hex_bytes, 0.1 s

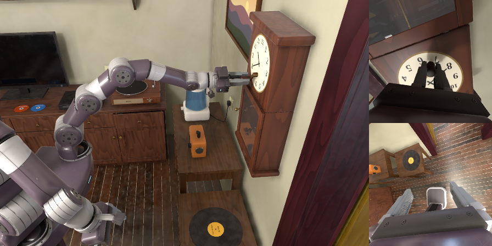R -190 708 453, 37 90 23, 6 22 -97, 94. L 242 514 1028, 100 0 8, -7 -49 87, 22. Camera 1997, 0 58 81, 100 1 0

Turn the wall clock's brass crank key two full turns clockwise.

8008018008008008000007D1848800801800A50DD5
